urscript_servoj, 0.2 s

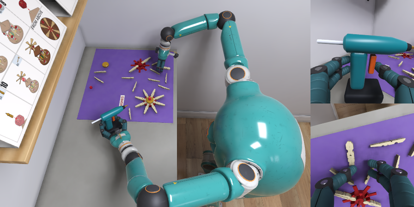R joints 104 106 -82 108 -77 71 117, 474 -426 29, 13 7 -99, 3 100 8, 22, tips 0 -20 146, 12 19 147, -12 19 147. L joints 133 61 -130 111 -54 -42 -109, 630 28 115, 67 -74 -8, -74 -67 -1, 46, tips 0 33 146, 12 -30 147, -12 -31 147. Torso joints 381. Base. Camera 311 537 1067, 11 -56 -82, -98 -19 -1
servoj([1.8169, 1.8559, -1.4369, 1.8838, -1.3397, 1.2403, 2.0370]) # right
rq_move(211) # right
set_thumb([0.000, -0.020, 0.146]) # right
set_index([0.012, 0.019, 0.147]) # right
set_middle([-0.012, 0.019, 0.147]) # right
servoj([2.3298, 1.0647, -2.2706, 1.9371, -0.9338, -0.7389, -1.9067]) # left
rq_move(162) # left
set_thumb([0.000, 0.033, 0.146]) # left
set_index([0.012, -0.030, 0.147]) # left
set_middle([-0.012, -0.031, 0.147]) # left
set_torso([0.381])
set_base([0.000, 0.000, 0.0000])

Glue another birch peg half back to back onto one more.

servoj([1.8095, 1.8048, -1.4342, 1.7452, -1.2541, 1.2777, 1.9375]) # right
rq_move(228) # right
set_thumb([0.000, -0.016, 0.144]) # right
set_index([0.012, 0.016, 0.146]) # right
set_middle([-0.012, 0.016, 0.146]) # right
servoj([2.3305, 1.0654, -2.2706, 1.9380, -0.9335, -0.7391, -1.9066]) # left
rq_move(193) # left
set_thumb([0.000, 0.027, 0.145]) # left
set_index([0.012, -0.027, 0.146]) # left
set_middle([-0.012, -0.026, 0.146]) # left
set_base([0.000, 0.000, 0.0001])
